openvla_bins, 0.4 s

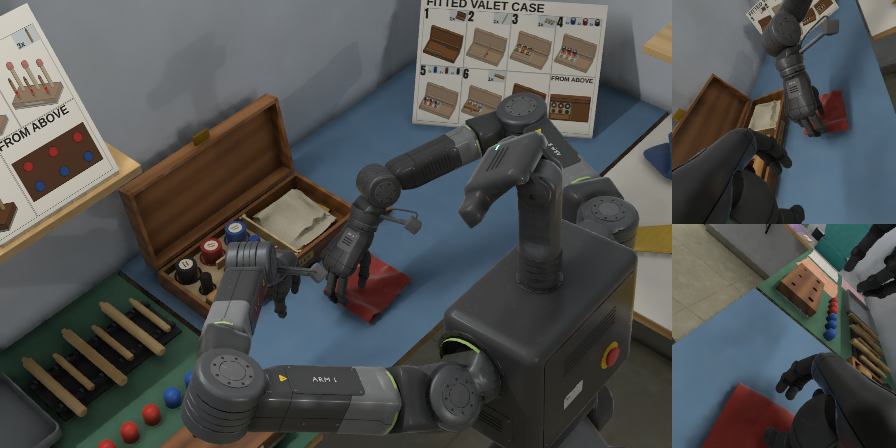R 31 130 1960, 6 71 70, -68 54 -50, 40, tips 15 19 124, 24 74 125, 6 74 125, -10 40 66, -21 39 59. L -88 132 1768, 5 72 69, -19 69 -70, 43, tips 15 -18 124, 24 -76 125, 6 -76 125, -10 -40 66, -21 -40 59. Base. Camera 1496, -5 -72 -69

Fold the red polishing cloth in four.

128 115 117 132 130 125 107 128 128 128 128 128 128 128 128 128 128 128 128 128 128 128 128 128 128 128 128 128 115 128 128 128 128 128 128 128 128 128 128 128 128 128 128 128 128 128 128
